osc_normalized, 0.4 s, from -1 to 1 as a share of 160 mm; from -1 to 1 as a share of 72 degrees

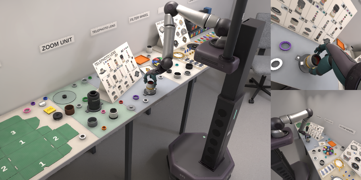R 399 241 71, 0 0 -100, 100 -4 0, 64, tips 15 7 124, 24 86 125, 6 86 126, -10 40 66, -21 39 59. Base. Camera -527 1434 1056, 55 -61 -57, -73 -68 3

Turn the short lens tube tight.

[-0.006, 0.011, 0.006, 0.009, -0.003, 0.643, -0.33, 0.000, 0.000, 0.000, 0.000, 0.000, 0.000, 0.000, 0.000, 0.000, 0.000, 0.000, 0.000, 0.000, 0.000, 0.000, 0.000, 0.000, 0.000]
